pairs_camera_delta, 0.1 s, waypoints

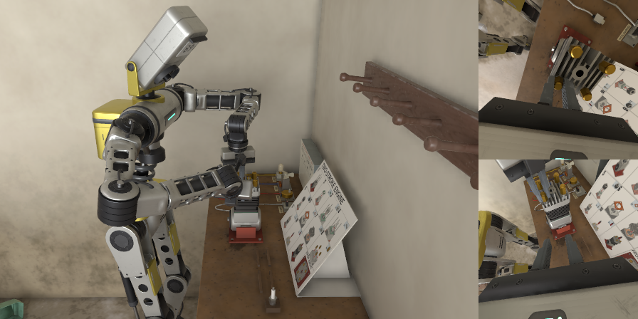R -8 115 1236, 12 30 95, 99 7 -14, 28. L -6 75 1407, -1 92 39, 97 -8 21, 16. Base. Camera 830, 1 -92 -38

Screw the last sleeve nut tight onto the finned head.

R: position x=+1 y=+0 z=+0 rotation rx=-0.3 ry=+0.2 rz=+0.4 | L: position x=+2 y=+0 z=+0 rotation rx=-0.3 ry=-0.1 rz=-0.3 grip=+9 | base forward=+0 left=+0 turn_left=+0.0
